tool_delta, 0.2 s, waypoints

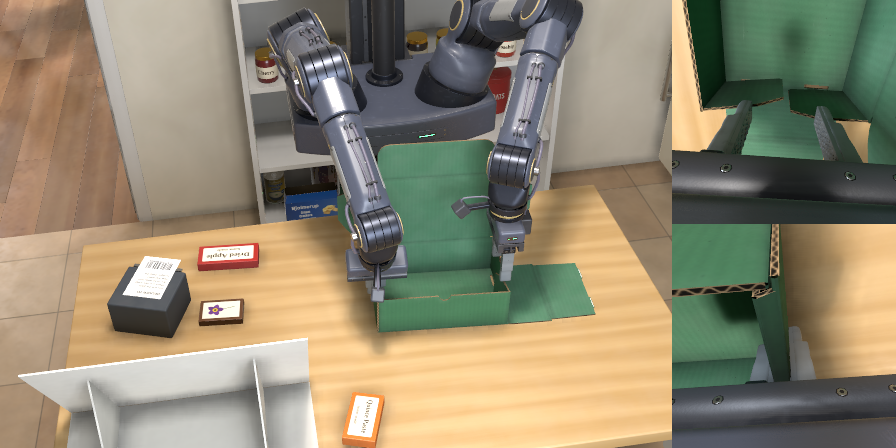R 15 1181 1280, -4 93 37, -100 -1 -7, 8. L 255 1129 1277, -1 100 2, -6 -2 100, 59. Base. Camera 1218, -3 62 78, 100 5 0

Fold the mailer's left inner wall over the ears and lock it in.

R502501502502500499492 L499501512498500499501 B500500500
